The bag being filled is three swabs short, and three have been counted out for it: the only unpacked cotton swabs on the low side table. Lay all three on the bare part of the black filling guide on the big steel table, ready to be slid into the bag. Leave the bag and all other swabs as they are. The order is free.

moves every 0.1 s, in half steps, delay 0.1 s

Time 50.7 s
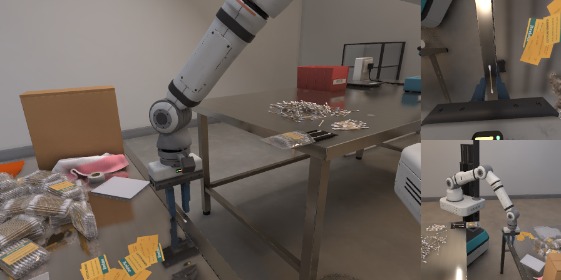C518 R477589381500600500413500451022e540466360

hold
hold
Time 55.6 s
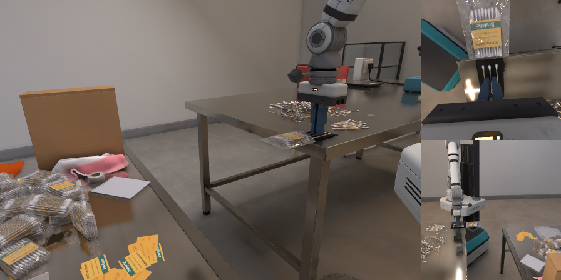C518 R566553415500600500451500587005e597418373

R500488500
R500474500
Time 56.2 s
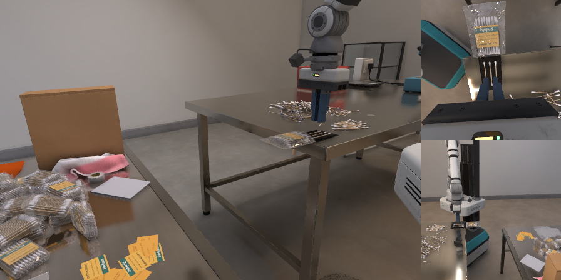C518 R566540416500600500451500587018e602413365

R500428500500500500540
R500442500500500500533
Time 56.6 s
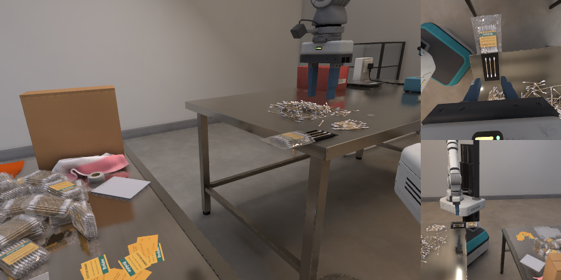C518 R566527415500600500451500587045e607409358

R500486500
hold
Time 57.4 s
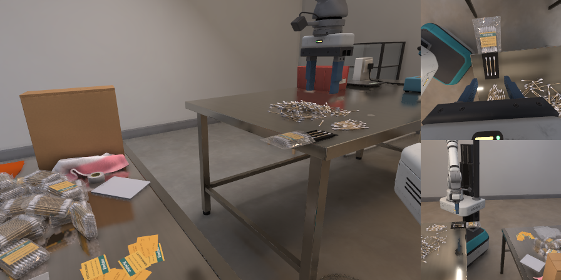C518 R566526415500600500451500587060e608408357

hold
hold
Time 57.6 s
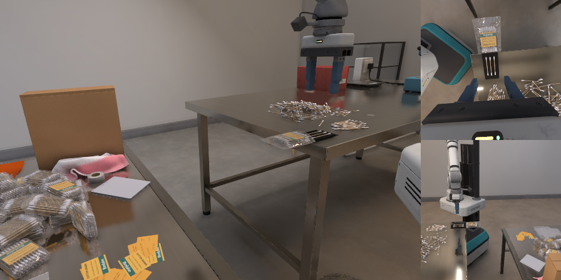C518 R566526415500600500451500587060e608408357

done
